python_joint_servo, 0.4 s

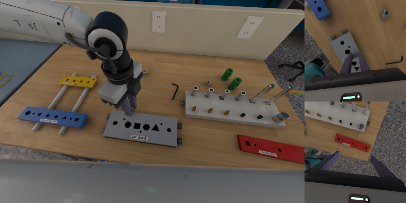R joints 52 127 -38 126 119 -92 10, 220 -463 201, 0 0 -100, 0 -100 0, 128. L joints 113 29 -109 121 -76 74 -27, 350 87 81, 0 0 -100, 91 -41 0, 24. Torso joints 342. Camera 141 3 449, 56 2 -83, 4 -100 0
right.servo_j([0.903, 2.210, -0.658, 2.196, 2.077, -1.613, 0.174])
right.gripper.move(0.128)
left.servo_j([1.973, 0.501, -1.908, 2.104, -1.333, 1.285, -0.480])
left.gripper.move(0.024)
torso.move(0.342)

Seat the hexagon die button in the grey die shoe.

right.servo_j([0.903, 2.210, -0.656, 2.195, 2.078, -1.614, 0.175])
left.servo_j([1.999, 0.307, -1.901, 2.126, -1.309, 1.200, 0.022])
left.gripper.move(0.000)
